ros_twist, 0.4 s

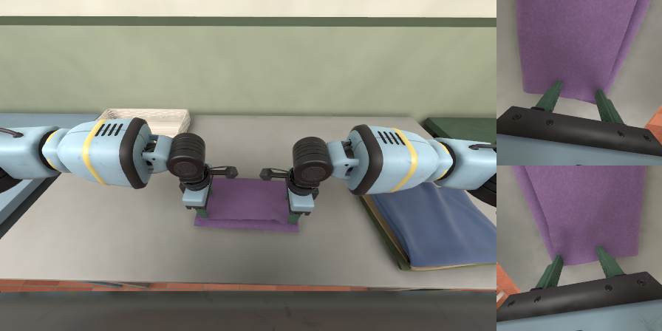R 417 -124 29, -1 0 -100, 100 -5 -1, 64. L 432 124 30, 1 1 -100, -100 5 -1, 63. Base. Head 0 50. Camera 200 0 482, 64 0 -77, 0 -100 0

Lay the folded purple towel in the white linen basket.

right_twist: {linear: {x: 0.000, y: 0.000, z: -0.002}, angular: {x: 0.00, y: 0.00, z: 0.00}}
right_gripper: {position: 0.064}
left_twist: {linear: {x: 0.001, y: -0.002, z: -0.004}, angular: {x: 0.00, y: 0.00, z: 0.00}}
left_gripper: {position: 0.063}
cmd_vel: {linear: {x: 0.000, y: 0.000}, angular: {z: 0.000}}
head: {pan: 0.00, tilt: 0.00}
